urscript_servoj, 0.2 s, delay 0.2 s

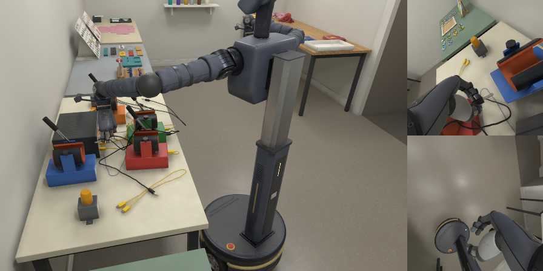R joints 85 70 -76 95 -81 113 -64, 442 -372 1132, -24 63 -74, -14 -77 -62, 28, tips 15 25 124, 24 68 126, 6 68 125, -10 40 66, -22 39 60. L joints 40 86 -58 77 -102 93 -27, 342 658 963, 20 -6 -98, 92 -34 21, 10, tips 15 -35 124, 23 -61 125, 6 -59 125, -10 -43 56, -22 -42 51. Torso joints 798. Base. Camera -824 1115 1711, 63 -57 -52, -66 -75 4
servoj([1.4891, 1.2149, -1.3236, 1.6623, -1.4192, 1.9738, -1.1202]) # right
rq_move(181) # right
set_thumb([0.015, 0.025, 0.124]) # right
set_index([0.024, 0.068, 0.126]) # right
set_middle([0.006, 0.068, 0.125]) # right
set_ring([-0.010, 0.040, 0.066]) # right
set_little([-0.022, 0.039, 0.060]) # right
servoj([0.7034, 1.4929, -1.0166, 1.3488, -1.7791, 1.6300, -0.4799]) # left
rq_move(229) # left
set_thumb([0.015, -0.035, 0.124]) # left
set_index([0.023, -0.061, 0.125]) # left
set_middle([0.006, -0.059, 0.125]) # left
set_ring([-0.010, -0.043, 0.056]) # left
set_little([-0.022, -0.042, 0.051]) # left
set_torso([0.798])
set_base([0.000, 0.000, 0.0000])

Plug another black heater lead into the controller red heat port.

set_thumb([0.015, 0.025, 0.125]) # right
set_ring([-0.010, 0.040, 0.067]) # right
set_little([-0.021, 0.039, 0.060]) # right
servoj([0.9384, 1.3019, -1.1107, 1.2611, -1.8899, 1.7583, -0.5164]) # left
rq_move(255) # left
set_thumb([0.018, -0.057, 0.115]) # left
set_index([0.022, -0.050, 0.121]) # left
set_middle([0.006, -0.048, 0.120]) # left
set_little([-0.021, -0.041, 0.052]) # left
set_base([0.000, 0.000, -0.0004])
